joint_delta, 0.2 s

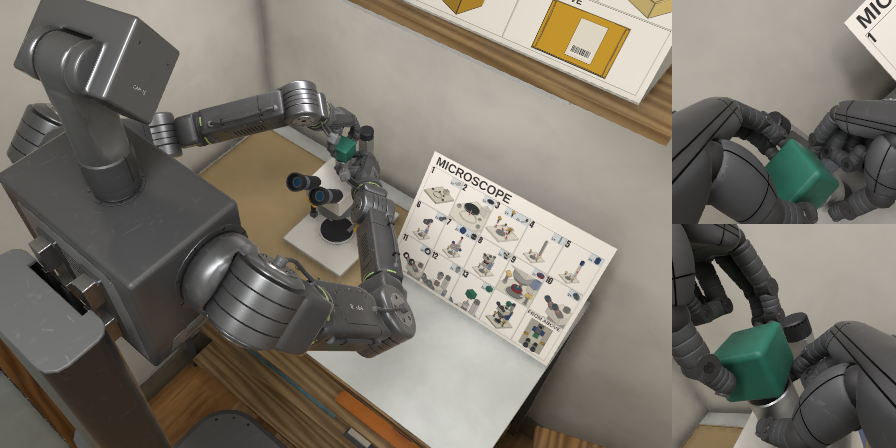R joints 36 15 -58 69 63 -8 42, 590 77 246, 8 90 -44, 99 -3 11, 17, tips 12 19 104, 12 60 105, 5 38 53, -9 36 47, -18 35 42. L joints 42 21 -49 94 19 -79 43, 590 82 293, 3 0 -100, -100 7 -3, 41, tips 13 -12 104, 20 -67 105, 5 -65 105, -8 -34 56, -18 -33 50. Torso joints 928. Base. Camera -182 -554 1278, 47 40 -78, 64 -76 0

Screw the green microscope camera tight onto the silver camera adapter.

R500500499499501501499485t502531487i506469488m500500500r500499500l500500500 L500500500500500500500499t500501500i500499500m500505500r500500499l500500500
